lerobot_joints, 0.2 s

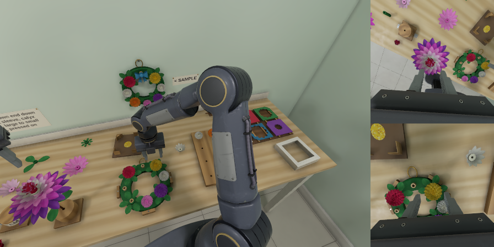R joints -14 38 4 99 -27 52 51, 465 -103 109, 0 0 -100, -27 -96 0, 54. L joints -20 14 -17 80 -16 89 15, 447 268 343, 0 0 -100, 20 -98 0, 36. Torso joints 506. Base. Camera 45 -37 722, 62 -33 -72, -47 -88 0
{"right_j1.pos": -13.7, "right_j2.pos": 38.0, "right_j3.pos": 3.5, "right_j4.pos": 99.3, "right_j5.pos": -27.5, "right_j6.pos": 52.1, "right_j7.pos": 51.3, "right_grip.pos": 49, "left_j1.pos": -20.1, "left_j2.pos": 13.5, "left_j3.pos": -17.3, "left_j4.pos": 79.9, "left_j5.pos": -15.9, "left_j6.pos": 88.6, "left_j7.pos": 15.2, "left_grip.pos": 33, "t1.pos": 506.3, "forward.pos": 0.0, "left.pos": 0.0, "turn_left.pos": 0.0}

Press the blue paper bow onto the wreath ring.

{"right_j1.pos": -7.6, "right_j2.pos": 33.6, "right_j3.pos": 2.3, "right_j4.pos": 102.8, "right_j5.pos": -27.7, "right_j6.pos": 50.5, "right_j7.pos": 44.7, "right_grip.pos": 47, "left_j1.pos": -20.1, "left_j2.pos": 13.5, "left_j3.pos": -17.3, "left_j4.pos": 79.9, "left_j5.pos": -15.9, "left_j6.pos": 88.6, "left_j7.pos": 15.2, "left_grip.pos": 33, "t1.pos": 506.4, "forward.pos": 0.0, "left.pos": 0.0, "turn_left.pos": 0.0}
